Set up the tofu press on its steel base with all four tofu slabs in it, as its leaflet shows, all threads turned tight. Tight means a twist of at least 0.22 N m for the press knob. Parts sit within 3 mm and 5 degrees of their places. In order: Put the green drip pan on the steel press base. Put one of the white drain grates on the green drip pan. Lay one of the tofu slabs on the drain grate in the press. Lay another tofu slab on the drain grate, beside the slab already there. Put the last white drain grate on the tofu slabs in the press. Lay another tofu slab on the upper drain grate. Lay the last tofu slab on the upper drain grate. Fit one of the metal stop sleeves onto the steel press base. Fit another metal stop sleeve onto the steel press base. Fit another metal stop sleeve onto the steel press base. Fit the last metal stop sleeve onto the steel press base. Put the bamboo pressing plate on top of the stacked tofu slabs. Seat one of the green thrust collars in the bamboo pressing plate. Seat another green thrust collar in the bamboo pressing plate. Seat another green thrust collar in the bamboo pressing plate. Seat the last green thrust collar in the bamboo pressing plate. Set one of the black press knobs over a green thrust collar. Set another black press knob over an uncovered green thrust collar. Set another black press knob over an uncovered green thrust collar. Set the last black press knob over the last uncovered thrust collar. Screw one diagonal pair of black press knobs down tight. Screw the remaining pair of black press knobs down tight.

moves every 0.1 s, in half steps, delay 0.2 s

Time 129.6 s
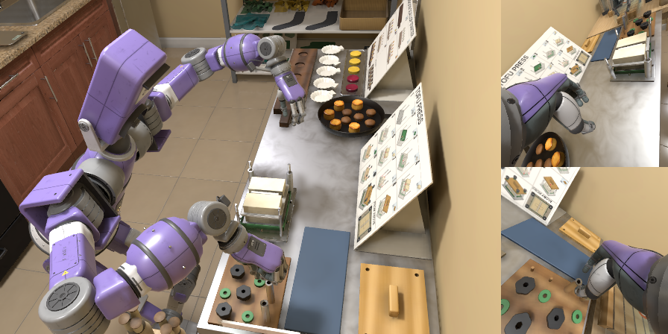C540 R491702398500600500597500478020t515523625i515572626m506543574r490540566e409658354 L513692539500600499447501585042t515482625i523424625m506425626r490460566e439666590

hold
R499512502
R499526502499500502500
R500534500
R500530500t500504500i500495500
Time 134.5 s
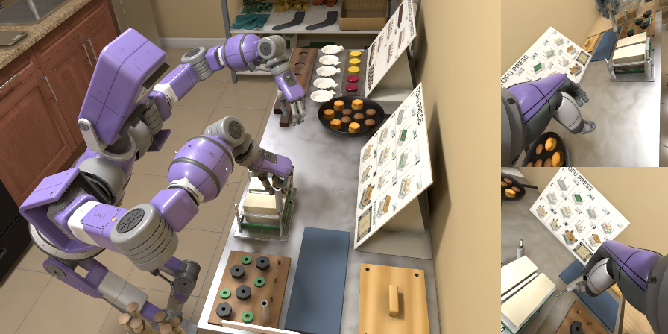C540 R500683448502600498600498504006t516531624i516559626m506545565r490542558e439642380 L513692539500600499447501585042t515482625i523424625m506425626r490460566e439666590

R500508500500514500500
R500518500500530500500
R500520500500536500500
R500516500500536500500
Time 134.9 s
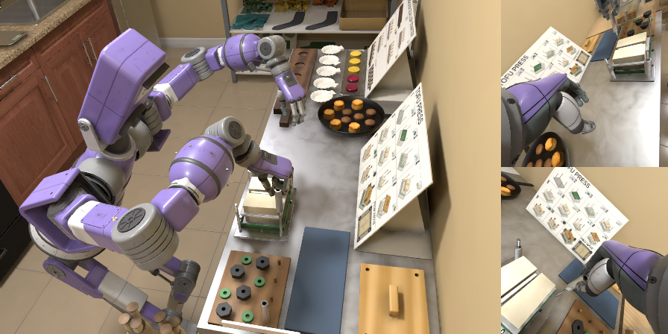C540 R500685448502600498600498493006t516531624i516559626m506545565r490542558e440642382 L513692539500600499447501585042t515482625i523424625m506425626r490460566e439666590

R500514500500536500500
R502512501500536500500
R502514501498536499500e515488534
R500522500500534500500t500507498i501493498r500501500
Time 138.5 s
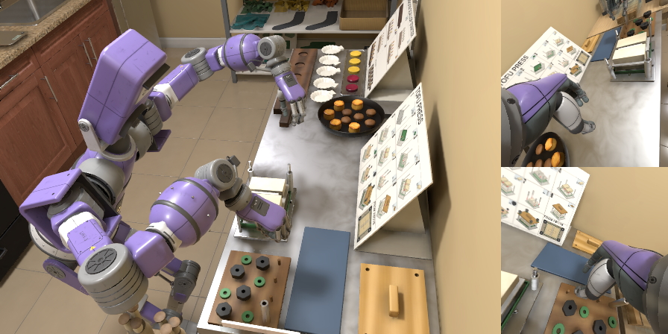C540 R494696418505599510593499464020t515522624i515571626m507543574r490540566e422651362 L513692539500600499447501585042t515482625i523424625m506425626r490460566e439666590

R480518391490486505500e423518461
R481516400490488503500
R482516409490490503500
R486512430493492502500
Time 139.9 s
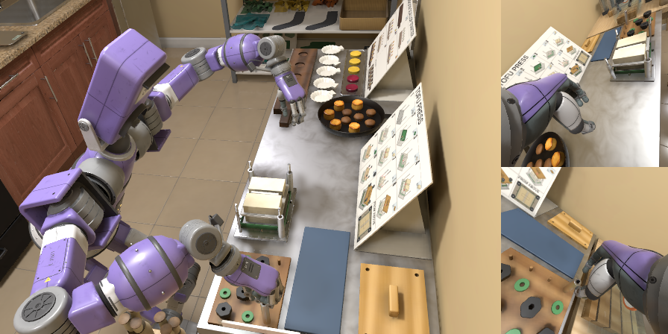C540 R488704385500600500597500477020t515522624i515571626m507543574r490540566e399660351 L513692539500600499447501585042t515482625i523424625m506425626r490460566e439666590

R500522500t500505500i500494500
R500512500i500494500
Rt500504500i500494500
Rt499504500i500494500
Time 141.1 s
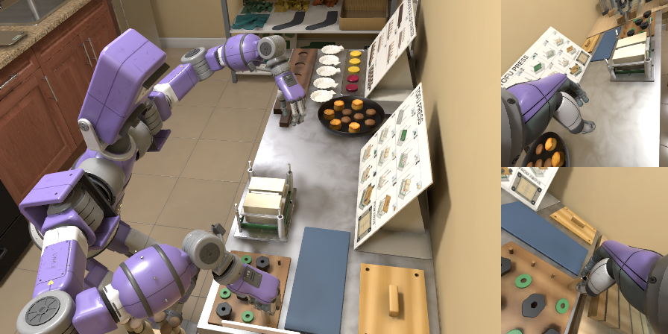C540 R488709385500600500597500477005t515530624i516559626m507543572r490540564e399662350 L513692539500600499447501585042t515482625i523424625m506425626r490460566e439666590

Rt501508498i500492498m500500497
Rt501506498i501493498m500500497r500500497
R499496502m500500497
R498476506m500500497r500501498
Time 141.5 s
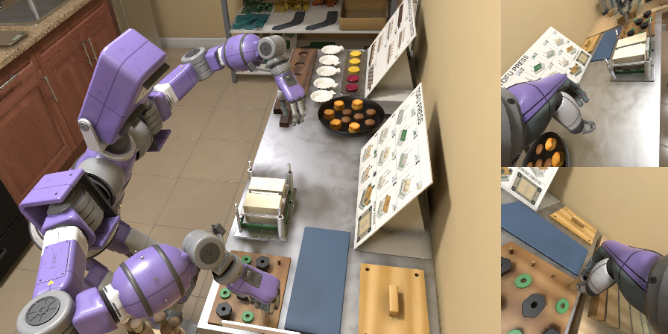C540 R488709385500600500597500477005t515531624i516559626m507543569r490540561e399662350 L513692539500600499447501585042t515482625i523424625m506425626r490460566e439666590

R496452516500498500500m500501498
R489442545500494500500
R484444575500492500500e525466512
R479454593500490500500e531464514
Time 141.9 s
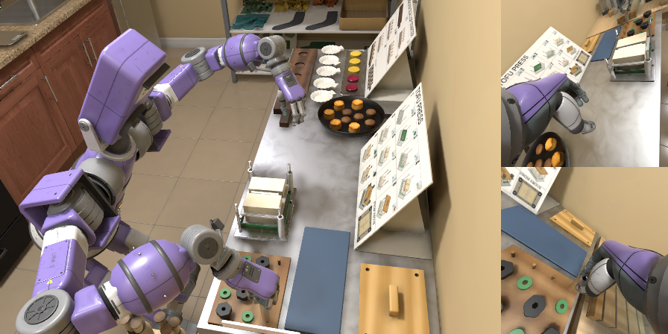C540 R487703387500600500598500478006t515530624i516558626m507544566r490541559e400659351 L513692539500600499447501585042t515482625i523424625m506425626r490460566e439666590

R477462598500488500500t501509498i501492497m500500499r500501499e538464519
R475466602499488502500t501511498i501490497r500501498
R477466603499490502500t501512497i501489496m500500498
R477466605500488500500t501513497i501488496
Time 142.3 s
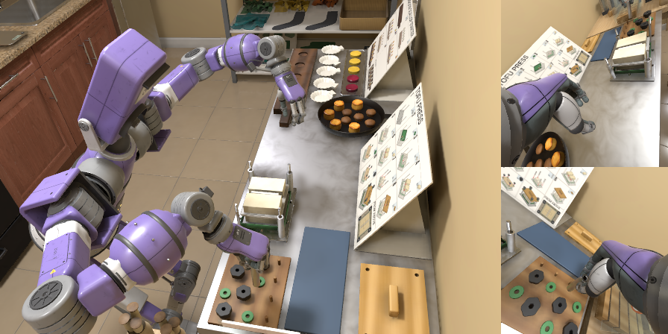C540 R483694406500600500599500486006t515530624i516558626m507544565r490542558e408652355 L513692539500600499447501585042t515482625i523424625m506425626r490460566e439666590

R477466605500488500500t501514496i502486495
R475464602502488501500i502485495m500501499r500501499e552450548
R475464602502488501500e552450554
R477468598500490500500t501515496e559468557
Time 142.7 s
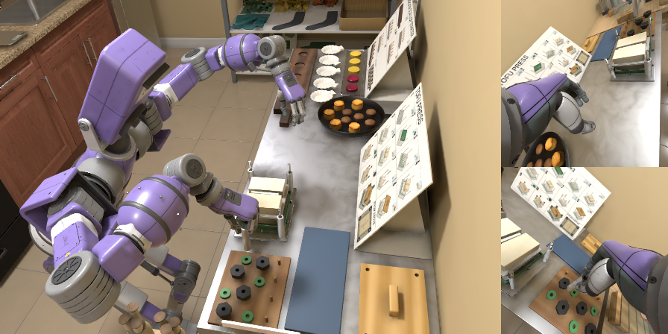C540 R478687428500600499600500494005t515531624i516558626m507544563r490542557e420642363 L513692539500600499447501585042t515482625i523424625m506425626r490460566e439666590

R478472595500490500500e560478560
R483482577502492501500e544480552
R487492555502494501500
R493498529
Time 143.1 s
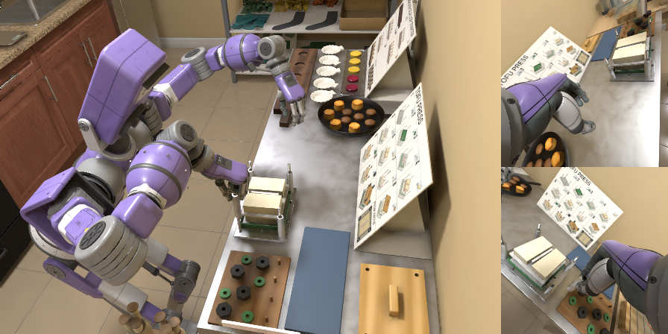C540 R473680448500600499600500501006t515531624i516558626m507545563r490543556e431636375 L513692539500600499447501585042t515482625i523424625m506425626r490460566e439666590

R498500510500498500500t501510497i502489496
Rt500506498i501493498
Rm500499501r500499501
Rt501507498m500499502
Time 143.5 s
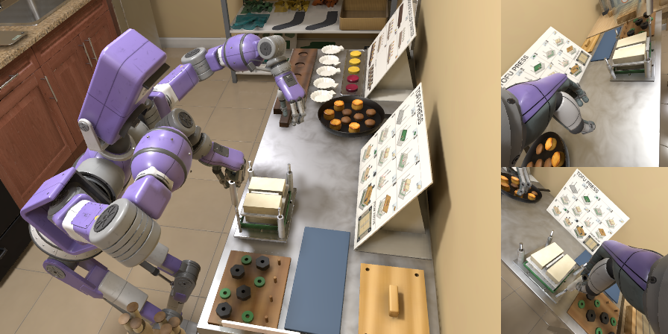C540 R472680454500600500600500503006t515531625i516558626m507545563r490543556e433635378 L513692539500600499447501585042t515482625i523424625m506425626r490460566e439666590

Rr500499502
hold
hold
R499504502501500498500
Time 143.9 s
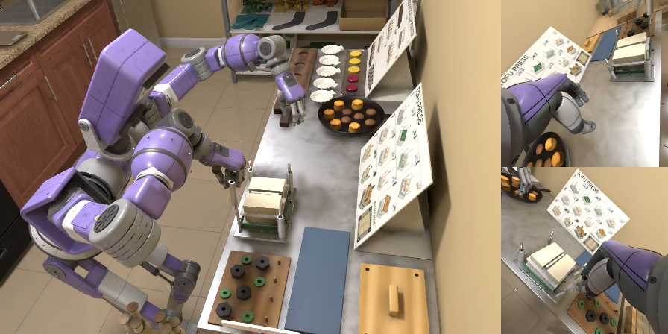C540 R472680454500600500600500503006t515530624i516559626m507544564r490542557e433635378 L513692539500600499447501585042t515482625i523424625m506425626r490460566e439666590

R499510502501498496500
R499516502
R498516499501500498500
R500510500
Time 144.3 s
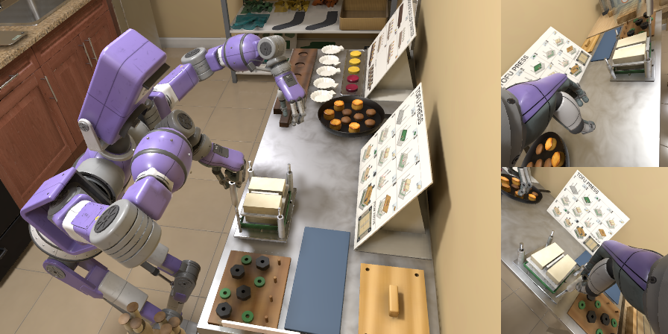C540 R472681454502600500600498504006t515530624i516559626m507544565r490542558e433636377 L513692539500600499447501585042t515482625i523424625m506425626r490460566e439666590

hold
hold
hold
R500510500498514499500
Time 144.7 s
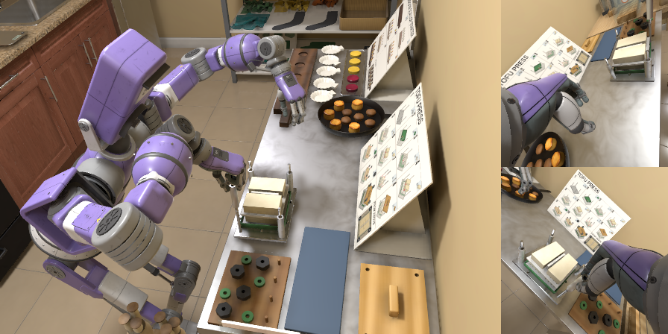C540 R472683454502600501600498504006t515530624i516559626m507544565r490542558e433637377 L513692539500600499447501585042t515482625i523424625m506425626r490460566e439666590

R500518500498528499500
R500520500500536500500
R500518500500538500500
R500514500500538500500
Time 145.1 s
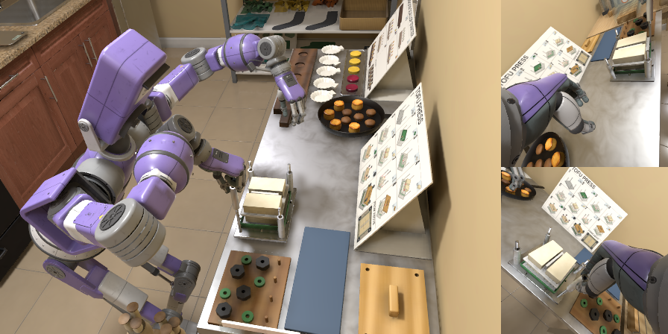C540 R472685454502600500600498491006t515530624i516559626m507544565r490542558e436635381 L513692539500600499447501585042t515482625i523424625m506425626r490460566e439666590

R500512500500536500500
R500514500500536500500e514484536
R501520498500534500500
R499532497505522498500
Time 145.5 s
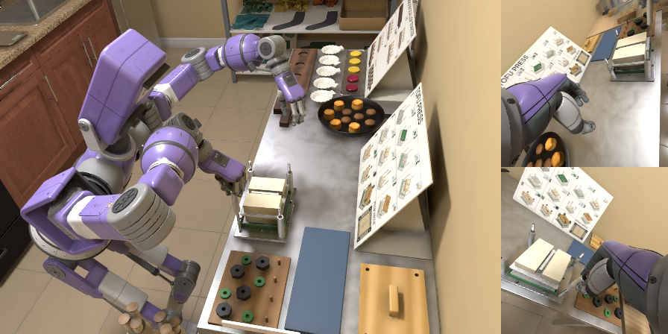C540 R472689454502600500594498465006t515530624i516559626m507544565r490542558e440633388 L513692539500600499447501585042t515482625i523424625m506425626r490460566e439666590

R499548497514508492500
R498560495520500488500
R498566495521498489500
R497558497521498491500
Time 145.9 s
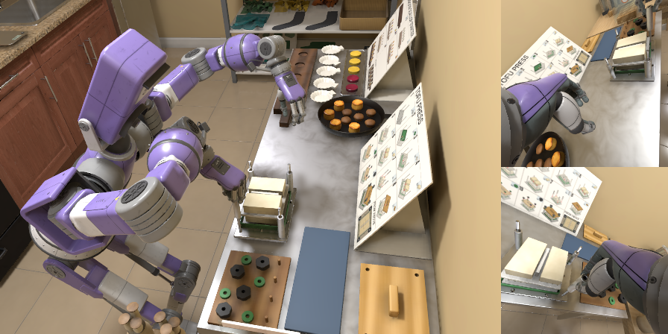C540 R472696454506600505588497453006t515530624i516559626m507544565r490542558e442638388 L513692539500600499447501585042t515482625i523424625m506425626r490460566e439666590

R499546497516500493500
R498532499508500495500
R498522499
R500510500
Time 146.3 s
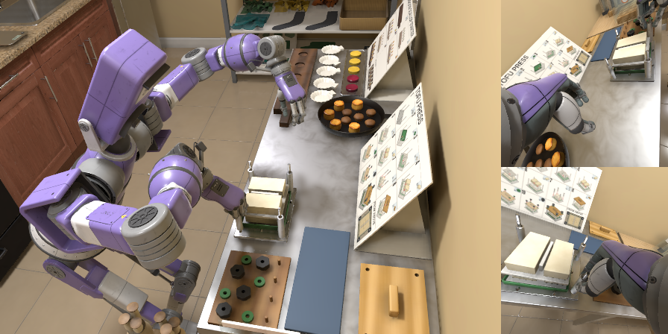C540 R472708453512598518588498453006t515530624i516559626m507544565r490542558e442646383 L513692539500600499447501585042t515482625i523424625m506425626r490460566e439666590

R500504500
Rt499508498i501491497
Rt500510497i502490496m500500499r500500499
Rt500511497i502488496r500501499
Rt500513497i502488496r500501498
Rt500510497i501490497r500500499
Rt500503499i501497499r500499500
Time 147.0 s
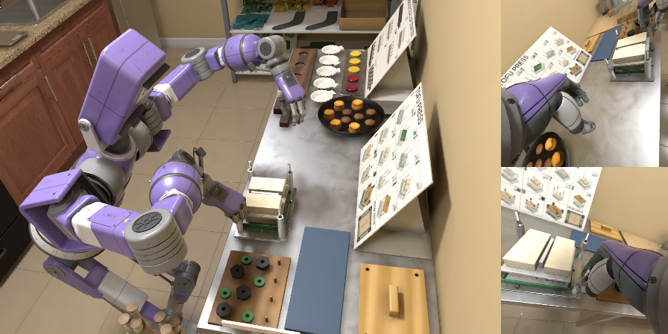C540 R471709453513597519588498453006t515531624i516558626m507544564r490543556e443647383 L513692539500600499447501585042t515482625i523424625m506425626r490460566e439666590

R500502500500502500500t500499500i500501500r500499501
Rt500498500i500501500
R500502500499500502500t500498500i500502500
R500500500499498502500t500498500i500502500
R500498500500498500500t500495500i499507500m500500502r500500502
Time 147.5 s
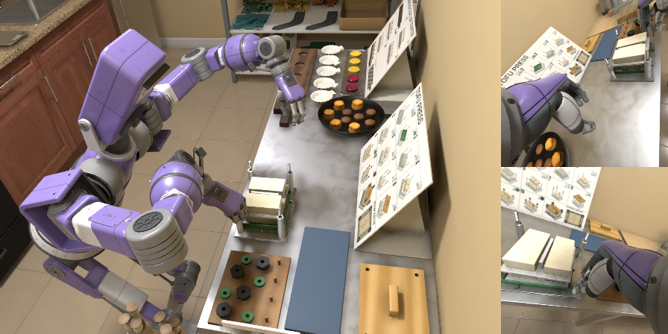C540 R471710453512597519588498453009t515528624i516560626m507544564r490542557e443647383 L513692539500600499447501585042t515482625i523424625m506425626r490460566e439666590

R500484500t500495500i499509500m500498504r500499505
R500470500t500497500m500499507r500499505
R500456500t500500501m499500505r500499505e486472497
R500452500t500501500m499500503r500499504e484466498
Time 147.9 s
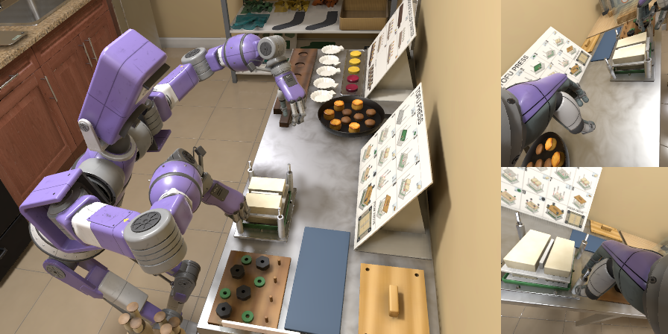C540 R471706453512597519589498454017t515523624i515569626m507543568r490541561e442646382 L513692539500600499447501585042t515482625i523424625m506425626r490460566e439666590

R500456500m500500502
R500468500m500500502r500500502
R500482500m500500502
Rm500500502
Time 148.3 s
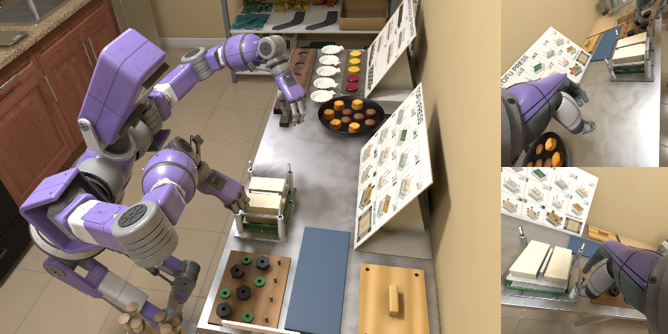C540 R471698453512597519588498453017t515524624i515570626m506543572r490540565e439640382 L513692539500600499447501585042t515482625i523424625m506425626r490460566e439666590

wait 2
Rt500499500i500501500m500501502
Rt500491501i500510501m499501511r500499505
Rt500479502i500523501m498515535r499502527
Rt500473500i503526499m497537546r497529551
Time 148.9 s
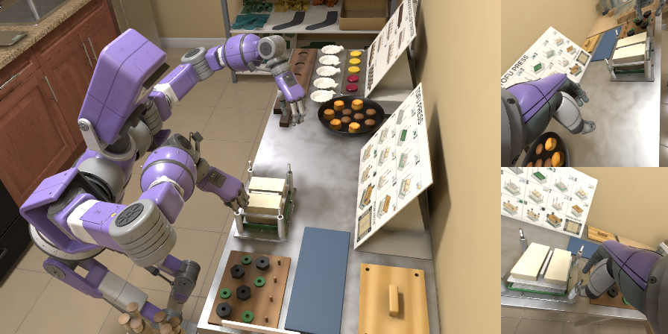C540 R471697453512597519588498453018t515524624i515571626m506543575r490540566e439640382 L513692539500600499447501585042t515482625i523424625m506425626r490460566e439666590

Rt500475498i504524497m498557537r496557548
Rt500482497i505514497m500541517r499557526
Rm501523502r500539504
Rm500512499r501517498
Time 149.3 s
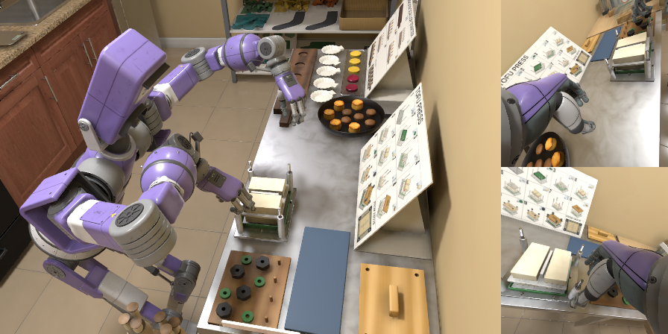C540 R471697453512597519589498454086t515494625i518602625m503589626r487580622e439640382 L513692539500600499447501585042t515482625i523424625m506425626r490460566e439666590

hold
R508490495t500505502i501497500m500493500r500495499
R520474486498498499500t500511502i501492500m500488500r500489500
R541468473496496499500t500511501i500493499m500489500r500488500
